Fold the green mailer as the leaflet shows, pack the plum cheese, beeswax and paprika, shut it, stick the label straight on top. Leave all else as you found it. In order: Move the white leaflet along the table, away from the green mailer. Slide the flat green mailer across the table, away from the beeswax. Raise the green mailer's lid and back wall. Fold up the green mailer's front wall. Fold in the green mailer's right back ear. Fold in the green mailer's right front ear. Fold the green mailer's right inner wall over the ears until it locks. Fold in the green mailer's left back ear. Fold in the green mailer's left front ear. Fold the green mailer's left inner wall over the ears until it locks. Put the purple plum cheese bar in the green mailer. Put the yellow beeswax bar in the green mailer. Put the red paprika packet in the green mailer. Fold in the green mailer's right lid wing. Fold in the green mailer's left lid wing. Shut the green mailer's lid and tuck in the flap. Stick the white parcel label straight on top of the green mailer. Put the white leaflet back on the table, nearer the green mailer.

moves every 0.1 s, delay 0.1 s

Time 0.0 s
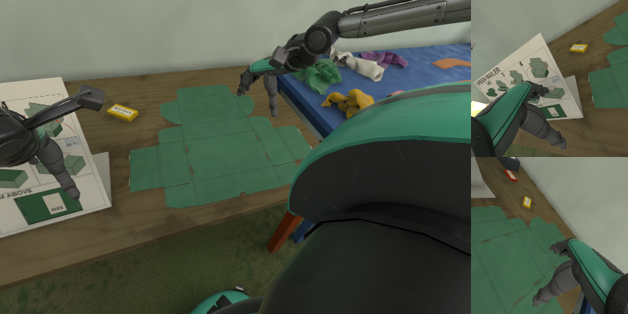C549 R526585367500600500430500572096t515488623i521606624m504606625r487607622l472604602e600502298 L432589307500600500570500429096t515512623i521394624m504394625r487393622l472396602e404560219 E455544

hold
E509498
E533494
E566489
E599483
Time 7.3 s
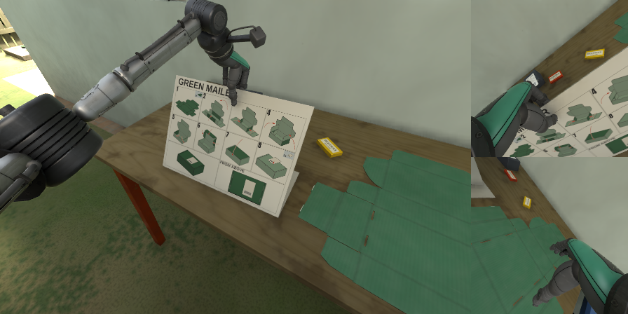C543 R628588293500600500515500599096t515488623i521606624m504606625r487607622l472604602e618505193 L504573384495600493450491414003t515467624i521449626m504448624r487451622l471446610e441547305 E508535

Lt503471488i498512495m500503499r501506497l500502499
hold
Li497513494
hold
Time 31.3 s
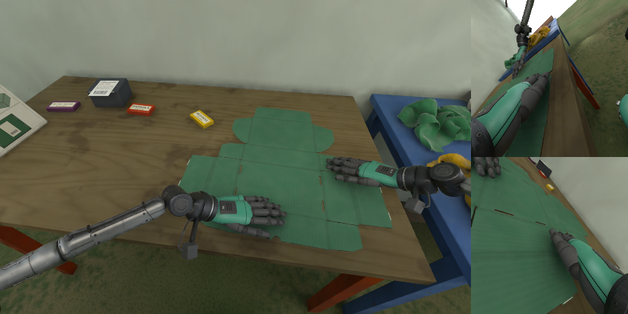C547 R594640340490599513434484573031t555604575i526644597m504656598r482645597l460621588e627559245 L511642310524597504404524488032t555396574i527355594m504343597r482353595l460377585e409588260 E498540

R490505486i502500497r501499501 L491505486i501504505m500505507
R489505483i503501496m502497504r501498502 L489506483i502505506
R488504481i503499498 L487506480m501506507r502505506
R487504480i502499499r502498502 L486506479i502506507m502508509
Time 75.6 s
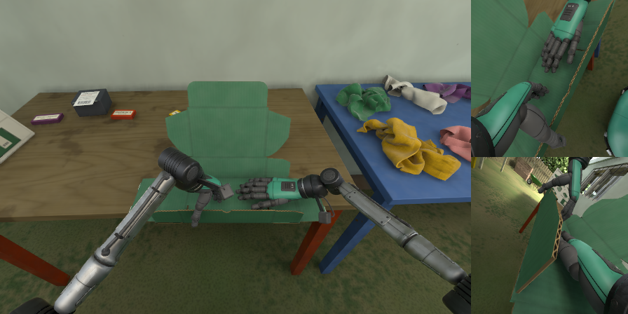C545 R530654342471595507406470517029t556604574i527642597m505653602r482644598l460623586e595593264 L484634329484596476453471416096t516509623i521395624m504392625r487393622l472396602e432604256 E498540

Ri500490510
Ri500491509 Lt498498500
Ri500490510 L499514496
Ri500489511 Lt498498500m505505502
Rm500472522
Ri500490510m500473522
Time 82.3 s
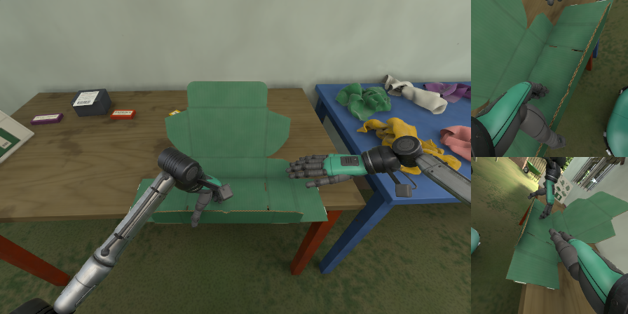C545 R565629341480598506406479525029t556604574i526643597m504653602r482645597l460623586e616576255 L485634328485596476452471417096t515509623i521395624m504395626r487393622l472396602e432604255 E498540

R500501502
Lm501495500
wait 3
Lt499498500
Rt512490505i499495506m500497503r500499501
Rt523464522i498486514m500486512r501493507l501499502 Lm500495501
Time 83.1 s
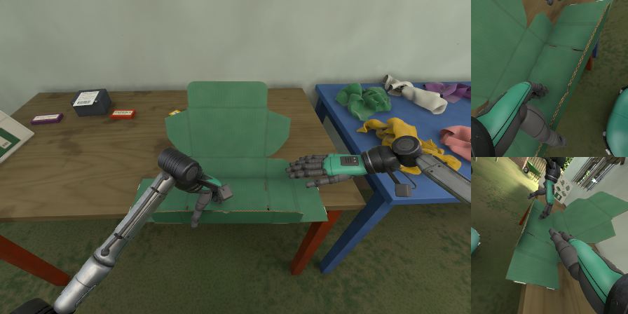C545 R565629341480598506406479525029t556604574i526643597m504653602r482645597l460623586e616576256 L485634328484596475452471417096t516509623i521395624m504394625r487393622l472396602e432604255 E498540

Rt512435539i496470523m500473519r502488511l504495506
Rt475414544i496470520m499463518r504472519l508489511
Rt445418529m499471511l509488512
Rt447446510i498489505m500480505r502484509l508488510
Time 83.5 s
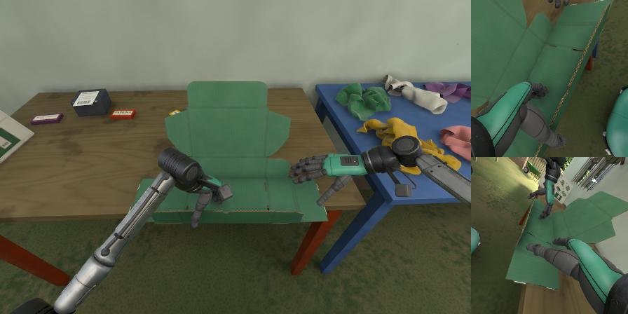C545 R565629341480598506406479525063t570543613i523617619m504626621r485630610l464618592e616576256 L485634328484596475452471417096t516509623i521395624m504394625r487393622l472396602e432604255 E498540

Rt471473499i499495502r501487505
Rt491489497l502495504
Rt494496499m500499500r501494502 Lm500494501
hold
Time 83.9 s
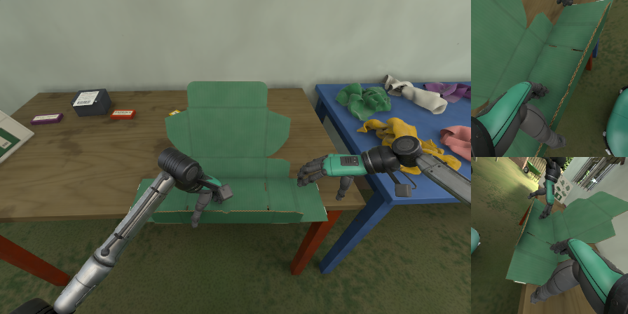C545 R565629341480598506406479525096t520489624i521606624m504606625r487608621l471605602e616576256 L485634328484596475452471417096t516509623i521395624m504394625r487393622l472396602e432604255 E498540

hold
hold
Lt498498500m501493501
hold
Lt498498501
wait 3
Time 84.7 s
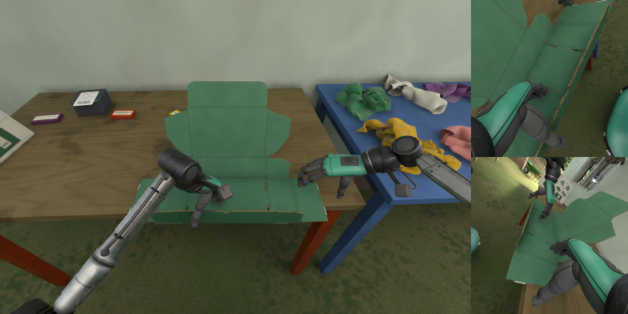C545 R565629341480598506406479525096t515488623i521606624m504606625r488607621l472604602e616576256 L485634328484596476452471417096t515509623i521395624m504394626r487393622l472396602e432604255 E498540

Lt499497500m501493500
hold
Lt500498500m500492500
hold
hold
hold
Lm501492499
hold
Lm501491499
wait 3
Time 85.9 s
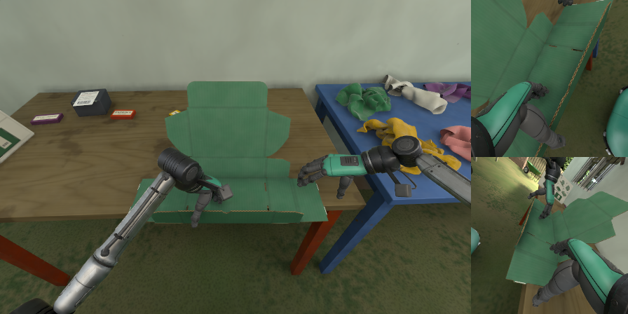C545 R565629341480598506406479525096t515488623i521606624m504606625r488607621l472604602e616576256 L485634328484596475452471417096t516508623i521395624m504394625r487393622l472396602e432604255 E498540

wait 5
R502499504499508503500t500505501i500497501m500496500r500496500l500498501 Lm500491500
R504496507497517507500t500511501i500491501m500491500r500490500l500493504e508495489
R505495508496520509500t500514501i500489501m500488500r500488500l501492504
R505496507496520509500t500511501i500488500m500488500r500488500
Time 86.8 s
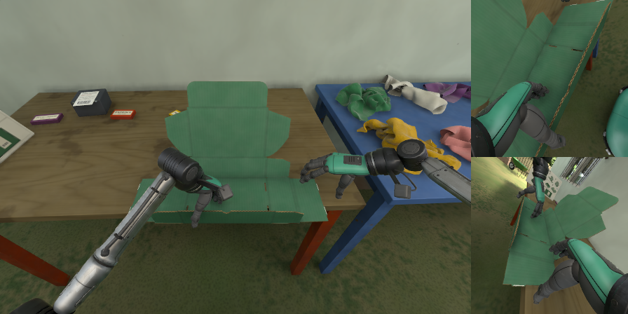C545 R566628343475596507412474540090t515494624i521599626m504600625r488600621l472600605e617576253 L485634328484596475452471417096t516508623i521395624m504394625r487393622l472396602e432604255 E498540

R505497507497520509500i500489500m500488500r500488500l501493503
R505496507497520509500i500496500m500495500r500495500l500493503
R504496507496520509500t500502498i500496500m500495500r500495500l500492502
R504497507496520509500t500500499i501500500m500499500r500497500l500496501
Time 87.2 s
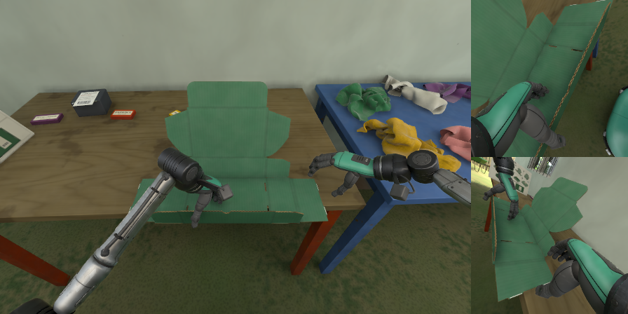C545 R568625345464593511432466565069t515504625i521588626m504588625r488588621l473591609e620574247 L485634328484596475452471417096t516508623i521395624m504394625r487393622l472396602e432604255 E498540

R504497507497519509500t500506500i500494500m500496500l500497500
R504498507497519509500t500501500i500498500m500498500l500499500
R503498507496520509500t500502500i500499500m500499500 Lm501491500
R503498507496520509500t501514499i500494499m500496499e509484496
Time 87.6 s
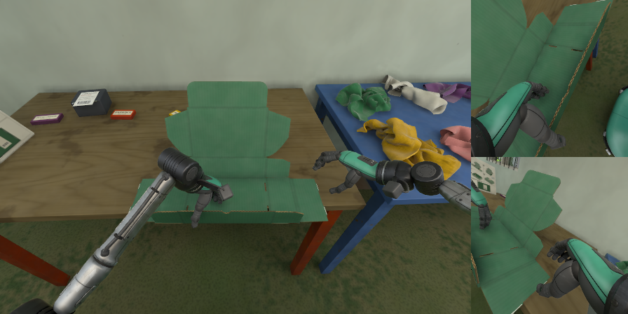C545 R569624347456588518458462583062t515507625i521584626m504585625r488585621l473587609e623572242 L485634328484596475452471417096t516508623i521395624m504394625r487393622l472396602e432604255 E498540

R503498507496519509500t500501500i500500499m500499500
R503499507496519509500t500505500i500498500m500499500
R502499506497515507500t499495500i500503500m500502500
R499498505498510506500e503489503
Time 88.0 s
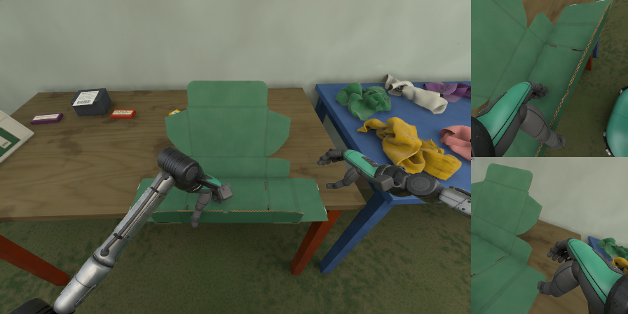C545 R571622350452583527488464592055t515512625i521582625m504583625r488585621l473587609e626564242 L485634328484596475452471417096t516508623i521395624m504394625r487393622l472396602e432604255 E498540

R499499504498508505500i500502500 Lm501490500
R501500504498509505500
R503501505498511505500
R504500507497515507500
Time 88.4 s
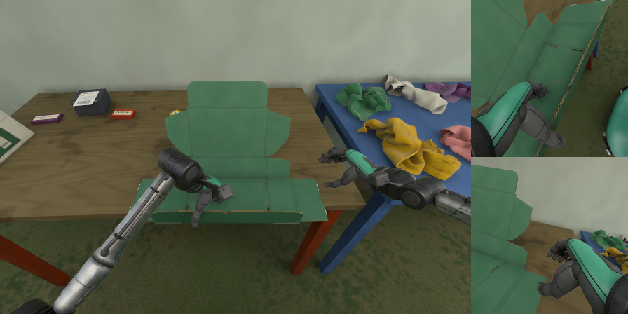C545 R570621351449580531503465594060t515510624i521584625m504584625r488585621l473587609e626565240 L485634328484596476452471417096t516508623i521395624m504394626r487393622l472396602e432604255 E498540

R504500508497518509500 Lm500490499
R505500509497520510500e467549481
R504499510496520510500e463545487
R502499511496519511500e460541492
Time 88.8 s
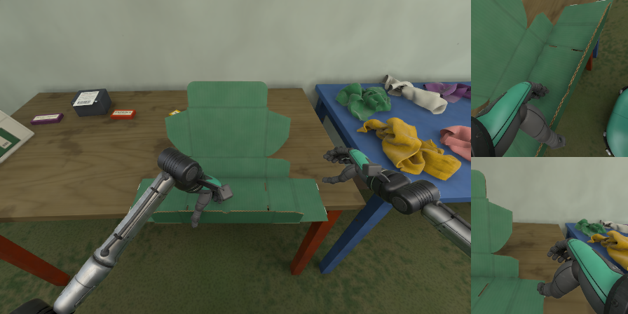C545 R572620354448575541531471591060t515510624i521584625m504584625r488585621l473587609e616585232 L485634328484596476452471417096t516508623i521395624m504394626r487393622l472396602e432604255 E498540

R501500511497519511500e458537497
R500500513497518511500
R499500514498517512500
R497500517499515513500
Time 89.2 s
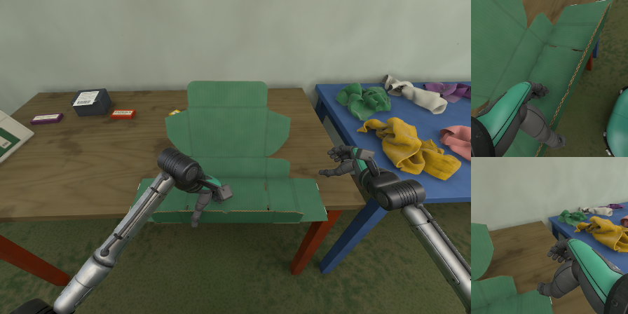C545 R572619358449568552558483580060t515510624i521584625m504584625r488585621l473587609e599600230 L485634328484596476452471417096t516508623i521395624m504394626r487393622l472396602e432604255 E498540

R495502520501511513500
R491505524504504512500 Lm501490498
R489509526507496510500
R485515529510488509500
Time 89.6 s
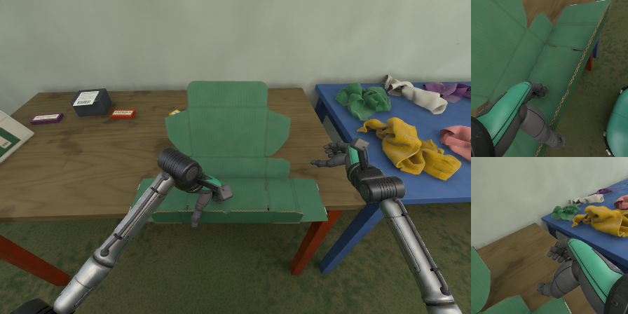C545 R570619367443556560569493572060t515510624i521584625m504584625r488585621l473587609e586606235 L485634328484596475452471417096t516508623i521395624m504393625r487393622l472396602e432604255 E498540

R486517528511485507500e539474529
R491516522509488505500e540469530
R495513516507491503500 Lm500491500
R493512514506492503500
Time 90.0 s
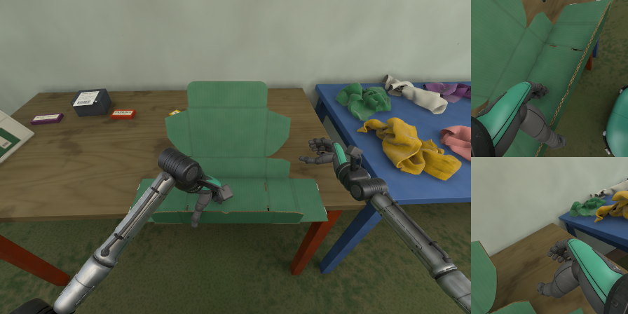C545 R563625376428542555556488582060t515510624i521584625m504584625r488585621l473587609e598598247 L484634327484596475452471417096t516509623i521395624m504393624r487393622l472396602e432604255 E498540

R494512514505492503500
R492513514505493505500
R485512512505493506500
R473510506503493505500 Lm501491500
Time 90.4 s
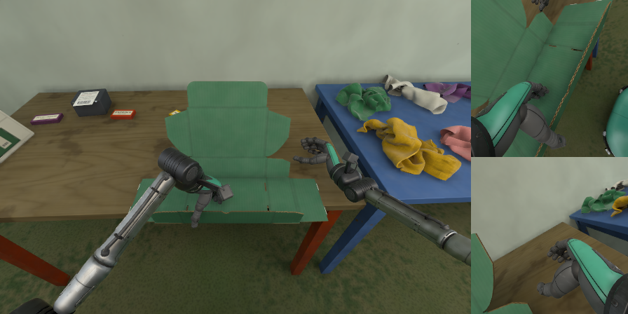C545 R559629381420532551548484586060t515510624i521584625m504585625r488585621l473587609e606584262 L485634327484596475452471417096t516509623i521395624m504394625r487393622l472396602e432604255 E498540

R471507497502494504500
R479505484501494503500 Lm501491500
R487503475501494502500 L498513498m501491501
R491503473500493501500
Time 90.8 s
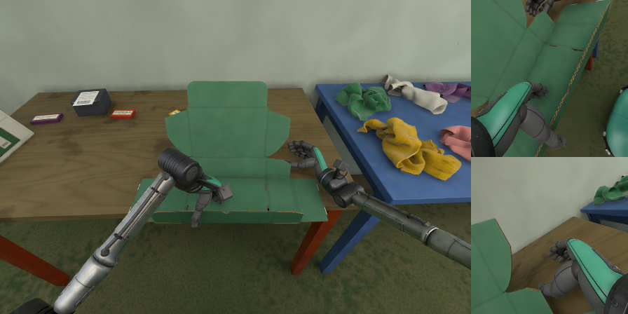C545 R549631377414526544540483590060t515510624i521584625m504585625r488585621l473587609e602585267 L485634328484596475452471417096t516509623i521395624m504394625r487393622l472396602e432604255 E498540

R489502476500492501500
R485501481500492501500
R480501487499492501500t501499500 Lm500490499
R476500493497492501500
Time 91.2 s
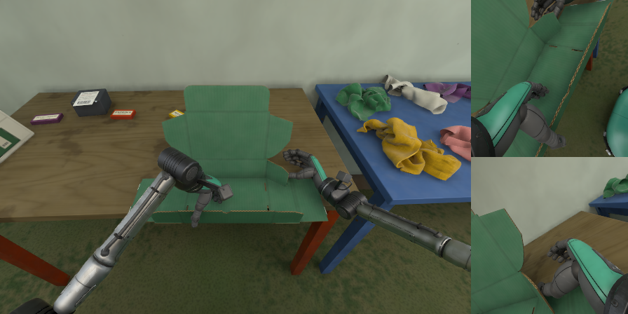C545 R544631367409524534531483594059t515510624i521584625m504584625r488585621l473587609e607583262 L485634328484596476452471417096t516509623i521395624m504394626r487393622l472396602e432604255 E498540

R478500497497493500500t501498500
R487501500498496500500
R495501502t501497500 Lm501489499
hold
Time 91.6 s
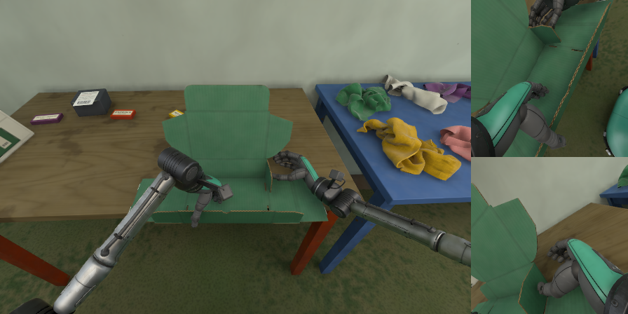C545 R537631365407525526523486596059t515510624i521584625m504585625r488585621l473587609e606582265 L485634328485596476452471417096t516509623i521395624m504394626r487393622l472396602e432604255 E498540

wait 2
Lt498498500
hold
R499502502 Lm500489498
hold
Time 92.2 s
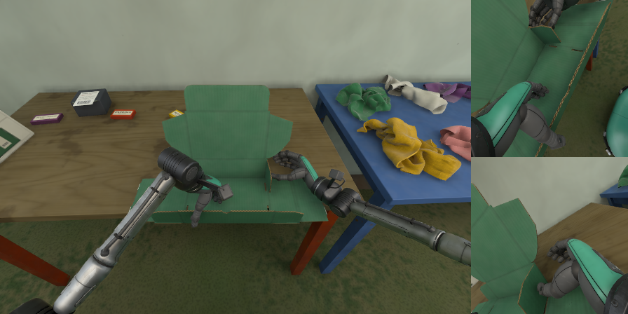C545 R537631365407525526523486596060t515509624i521584625m504585625r488585621l473587609e606582265 L485634328484596476452471417096t515508623i521395624m504394626r487393622l472396602e432604255 E498540

Rt501498500
Rt501498500
hold
hold
Lm501489499
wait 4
R486501503499498500500t500501500i500498500m500499500r500498500l500498500
R474501505497497499500t500507500i500492500m500493500r500493500l500493500
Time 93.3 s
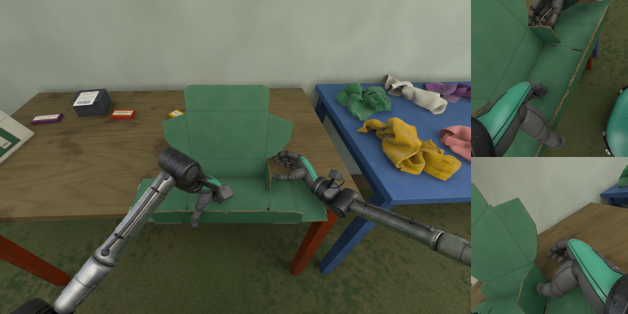C545 R536631365407525526523486596060t515509624i521584625m504585625r488585621l473587609e606582265 L485634328484596475452471417096t515508622i521395624m504394625r487393622l472396602e432604255 E498540

R472501505496497499500t500512500i500488500m500488500r500488500l500488500 Lt499499501m501489500
R478500504497497500500t500512500i500488500m500488500r500488500l500488500
R484501503497498501500t500510500i500488500m500488500r500488500l500488500
R488501503496498502500t500495500i500489500m500489500r500488500l500488500
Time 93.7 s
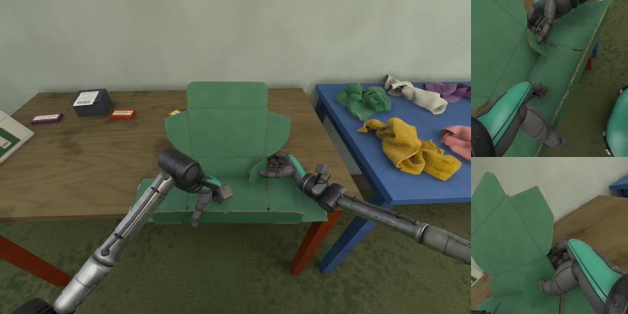C545 R526631366406526521519490598039t515519624i521573625m504574625r488574622l473575609e602582269 L485634328484596475452471417096t515509623i521395624m504394625r487393622l472396602e432604255 E498540

R492501503496499502500i500494500m500489500r500489500l500490500
R494501502497499501500t501506499i500500499m500501500r500497500l500499500
R496501501498499501500t502526494i500497498m500501498l500502500
R497501501498499501500t504537489i499490497m500499498 Lt500498500m500488498
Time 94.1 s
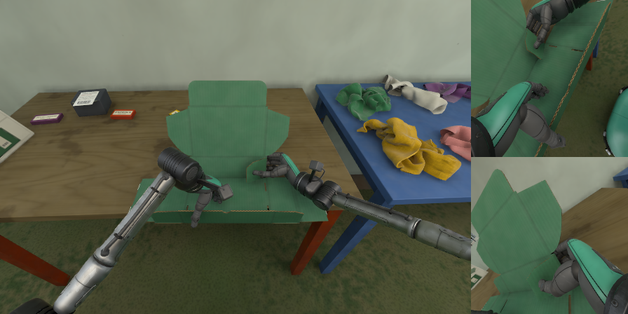C545 R523631366405525518517495598032t515517624i521565625m504562625r488562622l472563609e601582271 L485634328484596475452471417096t515509623i521395624m504394626r487393622l472396602e432604255 E498540

R498502501t503529490i499486496m500496498
R498502501498499500500t501515495i499482494m500493498r500499500l500499500
Ri500480493m500493498r500495500l500495500
R499502501498499500500t499510497i500479493m500494499r500494500l500494500
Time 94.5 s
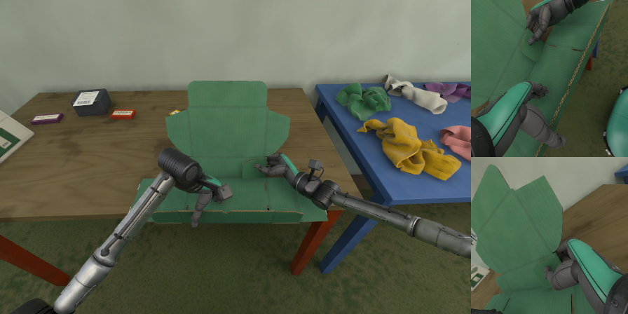C545 R522630366404524516516497599003t517544619i520562624m504561623r488564622l472566609e601581272 L485634328484596475452471417096t516508623i521395624m504394625r487393622l472396602e432604255 E498540

R498502500t500513495i499480492m500495499r500495500l500495500
R498502500t500515494i498480492m500495499r500496500l500496500
R498503500499499500500t500516494m500495499r500497500l500497500
R498503499t500515495
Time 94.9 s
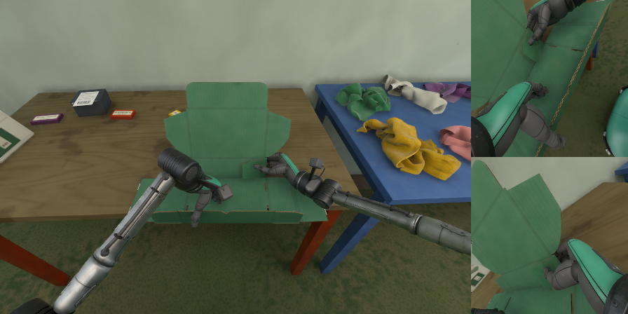C545 R522630365404524515515499599002t516542620i519559624m504557623r488557622l472559609e601580272 L484634328484596475452471417096t516508623i521395624m504394625r487393622l472396602e432604255 E498540

Rt500513495i501481493r500498500l500498500
R498504500t500510496i501485495
Rt499507497i501488496m501496498
Rt498505498i500490496
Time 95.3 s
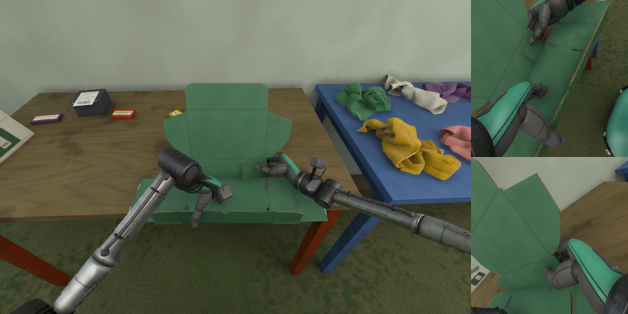C545 R522630365404524514515499599002t516541621i520559625m504557624r488555622l472557609e602579272 L484634328484596475452471417096t516508623i521395624m504394625r487393622l472396602e432604255 E498540

Rt498502500i500491497m500497499
Rt498501500i500489496
Rm500498499 Lt499498500m501489498
Ri499491497
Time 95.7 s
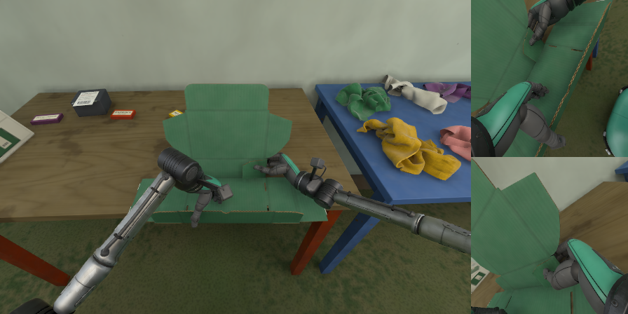C545 R522630365404524514515499599003t515539622i521558625m504557624r488555622l472556609e602579272 L485634328484596475452471417096t516508623i521395624m504393625r487393622l472396602e432604255 E498540

Ri499493497m500499499 Lm501489499
Rt498505499i499492497m500498499r500499500l500499500
Ri500491497
Rt498506499m500497499
hold
Rt498505499r500499499
Rt499503499i499494498
Rt499502499i499495498m500498499 Lt498499501
Rt499501500i499496499m500499500
Ri499494498
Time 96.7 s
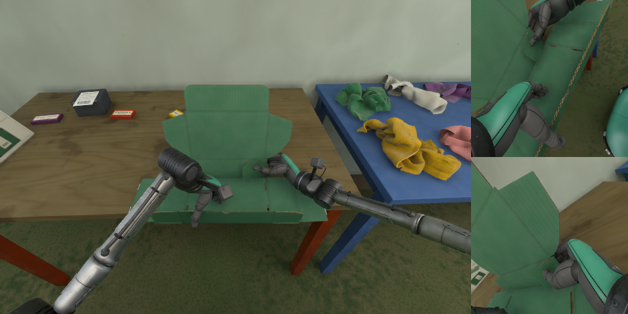C545 R522630365404524514514500599004t515537623i521557625m504556623r487554621l472555609e602579272 L485634328484596475452471417096t515509622i521395624m504393625r487393622l472396602e432604255 E498540

hold
Ri500495499m500499500l501499500
Rt500502499i500497499 Lm501489500
Rt500501500m500500501r500501500 Lt499498500
Rt500499500i500498500m500501501l500499500
hold
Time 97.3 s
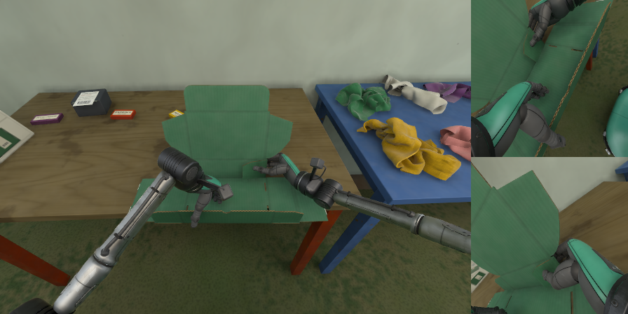C545 R522630365404524514514499599005t515536623i521557625m504556624r487554621l473554609e602579272 L485634328484596475452471417096t515509623i521395624m504394626r487393622l472396602e432604255 E498540

hold
Rt500499500i500498499
Ri500499499
Lm501489498
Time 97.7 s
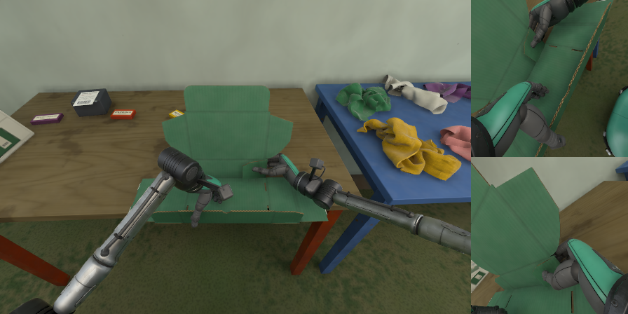C545 R522630364404524514514500599007t515535624i521557626m504557625r487555621l472554609e602580272 L485634328484596476452471417096t515508623i521395624m504394626r487393622l472396602e432604255 E498540

hold
Rt500502500
Rt500503500i500498500
Lm501489499
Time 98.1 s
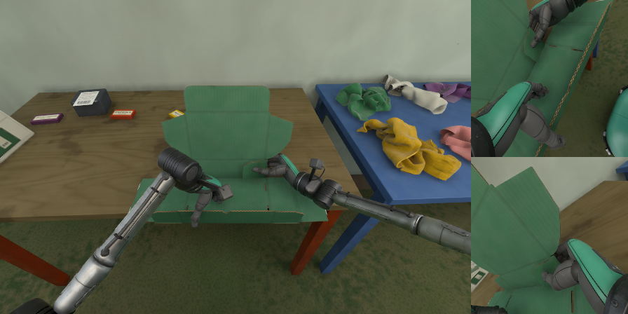C545 R522630364404524514514500599008t515534624i521557625m504557625r487555621l472554609e602580272 L485634328484596475452471417096t515508623i521395624m504394625r487393622l472396602e432604255 E498540

hold
Rt500501500i500497499m500499500l500499500
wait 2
Rt500501500i499498500
Rt500501500
Rt500500499 Lm500489499
hold
Ri500499499
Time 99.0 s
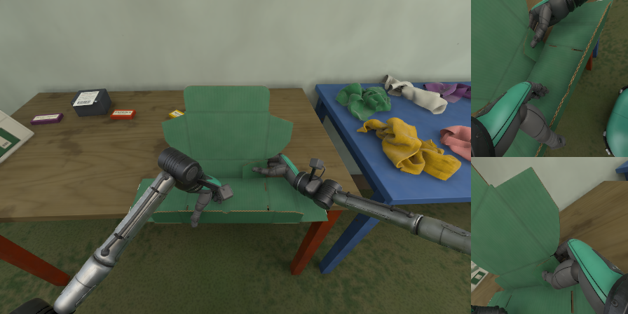C545 R522630364404524514514500599007t515534624i521557626m504556625r487555621l472553610e602580272 L485634328484596475452471417096t515508623i521395624m504394625r487393622l472396602e432604255 E498540

hold
Rt500501500
hold
Ri500498500
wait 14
R500501501t500500501i500499499
Rt500500501i500499500
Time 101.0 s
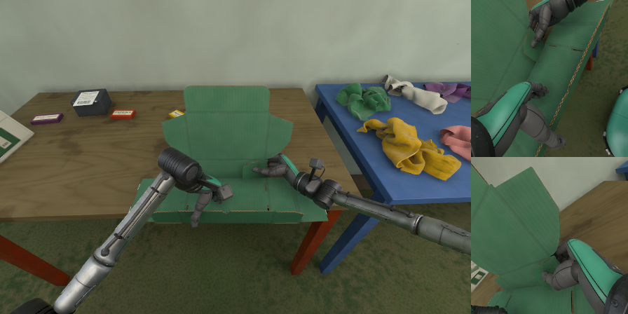C545 R522630364404524514514500599007t515534624i521557626m504556625r487555621l472553610e602580272 L485634328484596475452471417096t515508623i521395624m504394625r487393622l472396602e432604255 E498540

R502501500t500499500i500501500m500501500r500501500l500501500
R503500499t500498499i500502500m500502500r500502500l500502500
R506500498500501500500t500498499i500503500m500503500r500503500l500502500
R511500498500502499500t500497500i500503500m500503500r500503500l500502500
